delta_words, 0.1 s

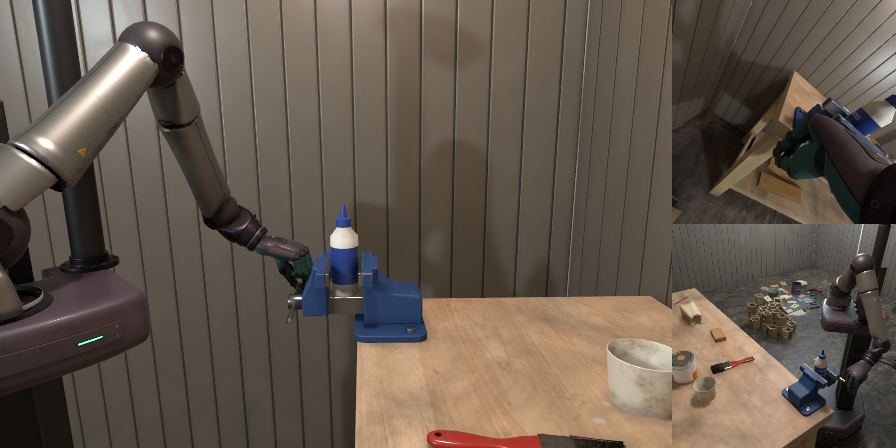R -86 360 994, 24 97 -2, 97 -24 -5, 0, tips 15 42 124, 24 50 126, 6 50 125, -10 41 60, -22 40 55. Camera 393, -1 22 98, 100 3 0

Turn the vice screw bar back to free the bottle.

R left 1 down 2 near 9t500503499i499499499m500499499r500500500l500500500
